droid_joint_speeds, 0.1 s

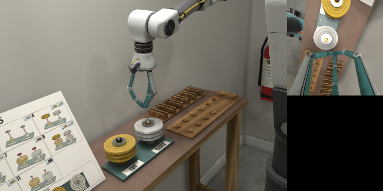R joints 89 19 -106 115 75 -76 105, 487 58 126, 12 2 -99, 99 -11 11, 0, tips 0 -7 197, 4 2 198, -4 2 198. Torso joints 484. Base. Camera -158 565 515, 72 -57 -39, -65 -75 -10

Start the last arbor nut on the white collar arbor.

[-0.01, 0.54, -0.11, 0.15, -0.27, 0.13, -0.40, 1.00, 0.000, -0.056, 0.019, 0.072, 0.041, 0.029, -0.069, 0.039, 0.031, 0.000, 0.000, 0.000, 0.00]
